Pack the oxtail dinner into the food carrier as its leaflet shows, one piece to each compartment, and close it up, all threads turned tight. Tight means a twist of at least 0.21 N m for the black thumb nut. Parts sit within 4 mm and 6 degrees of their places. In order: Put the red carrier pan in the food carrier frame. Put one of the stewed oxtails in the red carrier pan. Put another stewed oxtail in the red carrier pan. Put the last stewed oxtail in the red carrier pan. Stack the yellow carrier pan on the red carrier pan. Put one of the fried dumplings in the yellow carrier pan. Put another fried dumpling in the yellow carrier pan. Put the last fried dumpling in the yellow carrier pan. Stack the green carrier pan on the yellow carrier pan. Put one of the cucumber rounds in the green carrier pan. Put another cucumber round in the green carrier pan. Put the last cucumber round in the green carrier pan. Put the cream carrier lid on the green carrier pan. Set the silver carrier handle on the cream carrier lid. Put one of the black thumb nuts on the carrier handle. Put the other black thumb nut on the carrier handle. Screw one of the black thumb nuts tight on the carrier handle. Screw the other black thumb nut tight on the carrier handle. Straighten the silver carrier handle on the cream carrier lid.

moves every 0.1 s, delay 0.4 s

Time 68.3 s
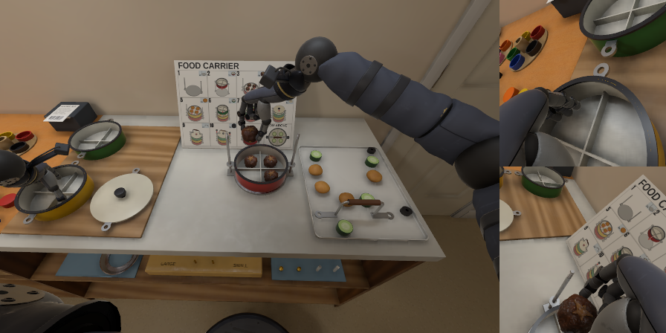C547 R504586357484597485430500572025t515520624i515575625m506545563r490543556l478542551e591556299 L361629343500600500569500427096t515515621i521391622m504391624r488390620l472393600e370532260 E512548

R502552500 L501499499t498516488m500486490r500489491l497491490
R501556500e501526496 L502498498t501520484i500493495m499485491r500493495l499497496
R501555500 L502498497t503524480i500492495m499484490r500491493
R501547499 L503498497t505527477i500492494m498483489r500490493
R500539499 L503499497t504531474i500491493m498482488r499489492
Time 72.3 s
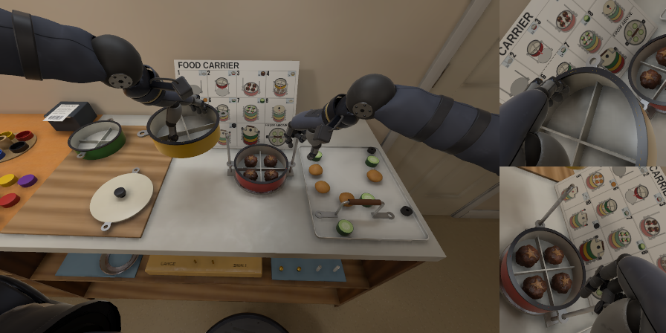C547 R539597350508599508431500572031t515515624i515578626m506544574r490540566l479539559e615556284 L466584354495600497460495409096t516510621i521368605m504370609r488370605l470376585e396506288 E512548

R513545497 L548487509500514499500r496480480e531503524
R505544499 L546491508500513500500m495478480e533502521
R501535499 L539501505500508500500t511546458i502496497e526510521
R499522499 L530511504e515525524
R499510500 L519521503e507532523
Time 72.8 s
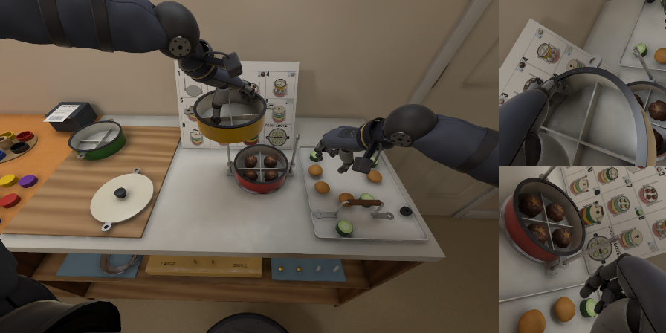C547 R559608346515598514431500573031t515515624i515578626m506544574r490540566l479539560e628560269 L494576358494600497436494424096t516511621i521369606m504370608r488370605l470376585e409509304 E512548

L511527502i503497498m495478481e503530518
L506531501501500499500r496479480e501524513
L503531499e500519509
L501525499i502498498e499513505
L499519499e499509503
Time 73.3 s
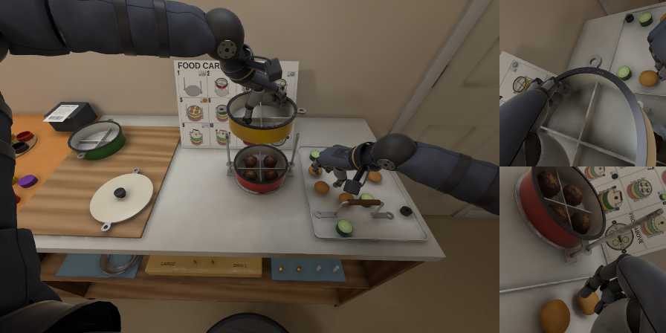C547 R560621346515598514431500573031t515515624i515578626m506544574r490540566l479539560e627566268 L510582361493600497429493430096t516511621i521369606m504370608r488370605l470376585e421518316 E512548

L499510500i502498499r496479479e500505502
hold
hold
R500500499 Li501499499
L500499499
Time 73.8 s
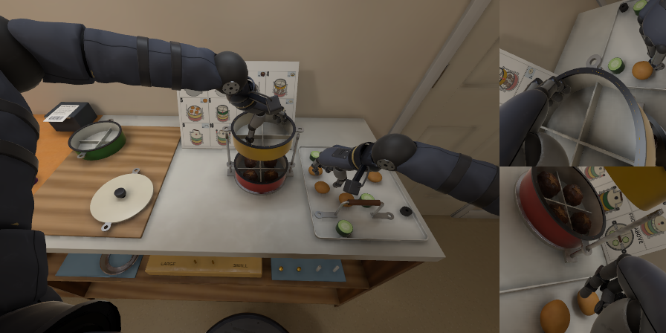C547 R560622346515598514431500573031t515515624i515578626m506544574r490540566l479539560e627566268 L512596361494600498429494430096t514511621i522369606m504369608r488369605l470376585e422527321 E512548

L500501499t513546459m495479482
L500503498500499500500
L500504498i500499500
L500504499
L500504500i499500500
L499504499m496479482r497479478
L499503499
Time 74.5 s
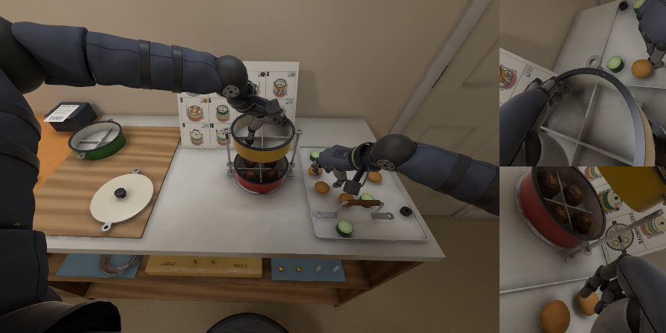C547 R560622346515598514431500573031t515515624i515578626m506544574r490540566l479539560e627566268 L512597361494600498429494430096t514510621i522369606m503369609r487369605l470376585e422528321 E512548

L499503499i500501500
Lr498479478
hold
hold
Lm496479482
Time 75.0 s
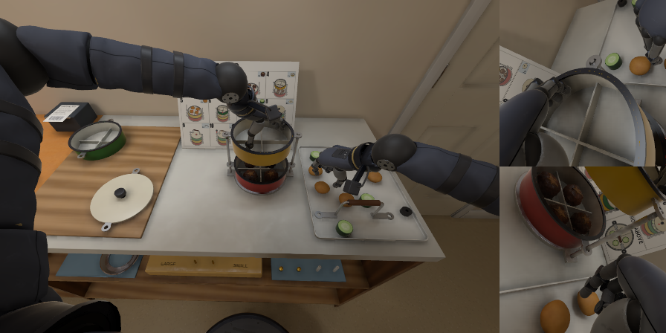C547 R560622346515598514431500573031t515515624i515578626m506544574r490540566l479539560e627566268 L511600361494600498429494430096t514511621i521369606m503370609r487370605l470376585e422529322 E512548

hold
Lt512546459
Lm497479483
Lr498479478
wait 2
Lm496480483
Lt512546459
hold
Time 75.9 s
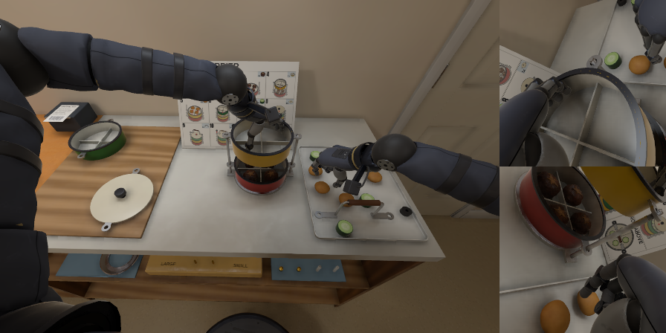C547 R560622346515598514431500573031t515515624i515578626m506544574r490540566l479539560e627566268 L511601361494600498429494430096t514511621i521370607m504369609r488370605l470376585e422529322 E512548

hold
Lr498478478
hold
hold
hold
Lr497478477
Lm495481483
hold
hold
Lt511546459
hold
Lm495480484
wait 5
Lt511546459
hold
Lm495481484
hold
hold
hold
R500499499
Re501502500 L500498500t511546459e499502498
Le499504498
R500499500e501506500 Le498506497
Re500507500 Le498507497
Re501509500 Le498509497
Re501509500 Le498509496
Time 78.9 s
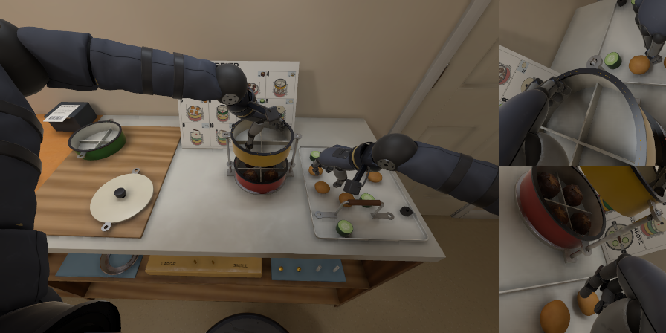C547 R560621346515598514431500573031t515515624i515578626m506544574r490540566l479539560e628566268 L511600361494600498429494430096t514511621i521370607m504370609r487370605l470376585e422529322 E512548

Re501510500 Le498511496
Re500511501 Lt511546459e498512496
Re500511501 Le498512496
Re500511501 Le499512496
Re500511501 Le499512496
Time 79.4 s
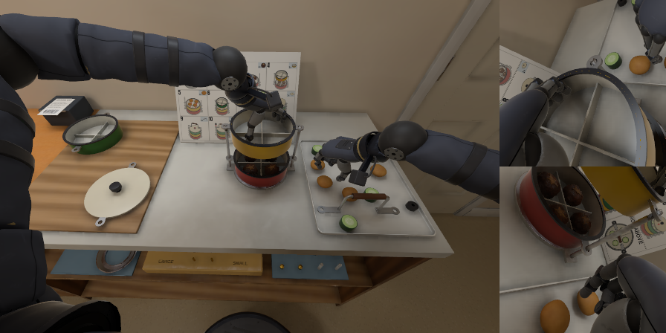C547 R560613346515598514431500573031t515515624i515578626m506544574r490540566l479539560e628562268 L511592361494600498429494430096t514511621i521370607m504370609r487370605l470376585e422526320 E512548

Re500511501 Le499512496
Re499511501 Le500512496
Re499512501 Le500513496
Re499512501 Lr498478477e500514496
Re499512501 Lt511547459e500514496
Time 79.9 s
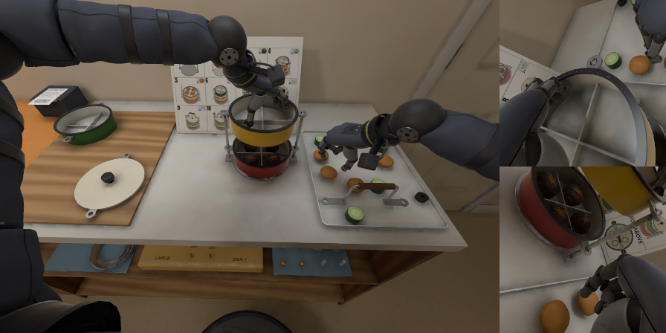C547 R560602346515598514431500573031t515515624i515578626m506544574r490540566l479539560e628558268 L511581361494600498429494430096t514511621i521370607m504370609r487370605l470376585e421522318 E512548

Re499511501 Le500513497
R500500499e499508501 Le500512499
Re499506501 L500499500e500510500
R500500500e499505501 Le500509500
R500501500e499504501 L500500499
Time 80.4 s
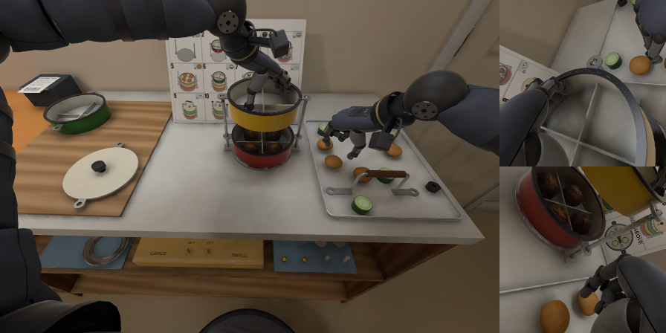C547 R560591346515598514431500573031t515515624i515578626m506544574r490540566l479539560e628553268 L511570361494600498429494430096t514511621i521370607m504370609r487370605l470376585e421518316 E512548

Lm495482485
hold
hold
hold
L500509500500500499500
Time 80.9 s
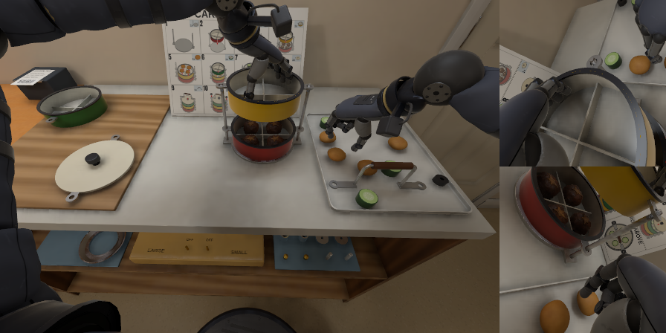C547 R560585346515598514431500573031t515515624i515578626m506544574r490540566l479539560e627550269 L511564361494600498429494430096t514511621i521370607m504370609r488370605l470376585e421517316 E512548

L500519500
L500528501
L501530501
L500527501500500499500
L500521500
L500514500
